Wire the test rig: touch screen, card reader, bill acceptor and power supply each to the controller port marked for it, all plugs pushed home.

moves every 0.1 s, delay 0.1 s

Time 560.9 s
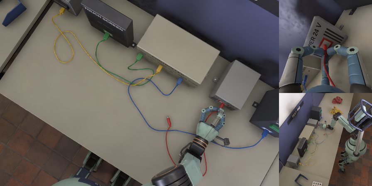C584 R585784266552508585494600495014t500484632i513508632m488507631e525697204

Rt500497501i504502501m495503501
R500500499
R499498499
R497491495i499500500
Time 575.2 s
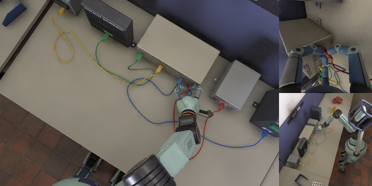C584 R552784287513563576431561461010t500488630i512506630m487506630e506670213

hold
R502501504500501500500t500498501i495498497
R501501503504503497500m506498497
R500500503508505494500t500497503
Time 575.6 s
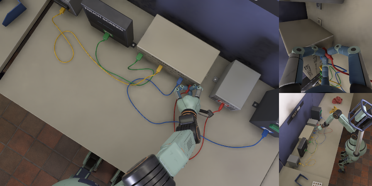C584 R552783287516561577431563465009t500490628i512506630m487506630e506671214

R500500502509506493500
R501500501508506493500t500499501m505498498
R501499501503505497500t500500499
R501498501499502501500
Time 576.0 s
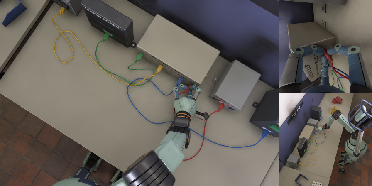C584 R553783288527552581433571477010t500488630i513506630m487506631e506672216

R502499500501498500500
R502501500504496497500m505499497
R501501501503500497500
R500500502501504499500
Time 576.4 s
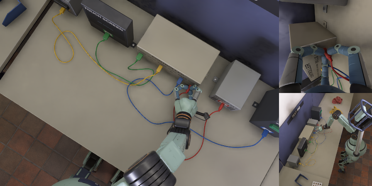C584 R553783287527549583435573477010t500488629i513506630m487506631e507674215

Ri495499498
R501500501500500500500
hold
hold
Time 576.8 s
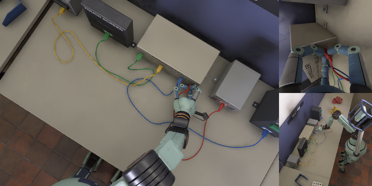C584 R553783288528549582435573478010t500488629i513506630m487506630e506673216

hold
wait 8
R501500500506499496500t500501499i494498496m506498496
R501501499512498492500t500505497i489495493m511495493
R502502499512498492500i488494492m511495492
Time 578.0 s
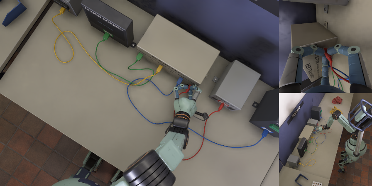C584 R553783288529541587440578484009t500490628i513506630m488505630e509677216

R501501500509498495500m512495492
R500501501506502497500
R499501502503507498500
R499500503499505501500i488496492
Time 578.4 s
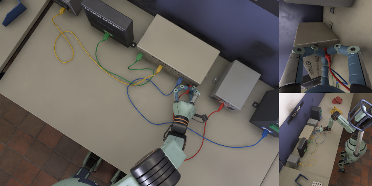C584 R553783288533531589444582492008t500491628i513505630m488505630e510682218

R501499502496500503500
R502499501497498501500
R502500501500498499500
R502500502
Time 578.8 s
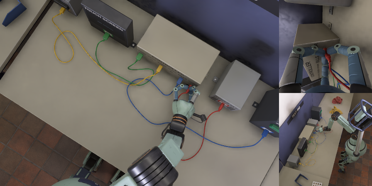C584 R553783288533534588443581490008t500490628i513505630m488505630e509680217

R502499503
R502499503
R502500503
hold
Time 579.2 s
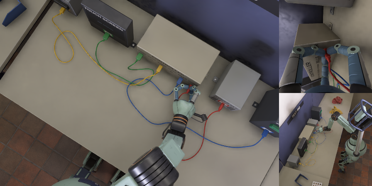C584 R554783288533533589443581490008t500491628i513505630m488505630e510681217

hold
hold
hold
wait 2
R500500501t500502500m511496493
